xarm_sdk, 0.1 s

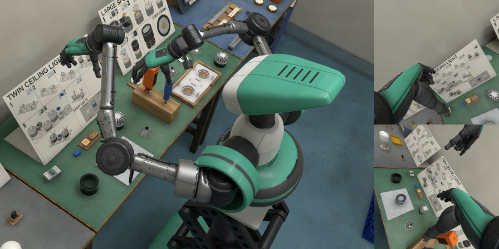R 433 -51 310, 0 0 -100, 81 58 0, 96, tips 15 -12 123, 21 106 124, 4 106 125, -13 107 122, -28 104 102. L 591 124 407, 0 0 -100, -100 0 0, 84, tips 15 12 123, 18 -105 124, 4 -69 115, -13 -77 120, -27 -88 109. Base. Camera -48 891 1384, 20 -61 -77, -84 -51 18
right.set_servo_cartesian([432.7, -50.6, 309.9, -179.9, -0.3, 125.7])
right.set_gripper_position(850)
right.move_thumb(15.0, -12.0, 123.1)
right.move_index(21.1, 105.6, 124.2)
right.move_middle(4.0, 106.3, 125.3)
right.move_ring(-12.5, 106.7, 121.6)
right.move_little(-28.2, 104.4, 102.2)
left.set_servo_cartesian([590.5, 123.9, 407.3, 179.8, -0.1, -90.0])
left.set_gripper_position(746)
left.move_thumb(15.1, 12.0, 123.1)
left.move_index(18.1, -105.5, 124.1)
left.move_middle(3.7, -69.0, 115.5)
left.move_ring(-12.6, -76.5, 119.8)
left.move_little(-26.8, -87.8, 108.5)
base.move(0.0, 0.0, 0.0)

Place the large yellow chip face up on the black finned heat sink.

right.set_servo_cartesian([432.7, -50.8, 310.0, -180.0, -0.3, 125.7])
left.set_servo_cartesian([590.3, 123.9, 407.5, 179.8, -0.1, -90.0])
left.set_gripper_position(631)
left.move_index(16.3, -105.7, 124.2)
left.move_middle(6.0, -43.5, 75.4)
left.move_ring(-10.1, -39.3, 71.3)
left.move_little(-21.1, -37.7, 66.9)
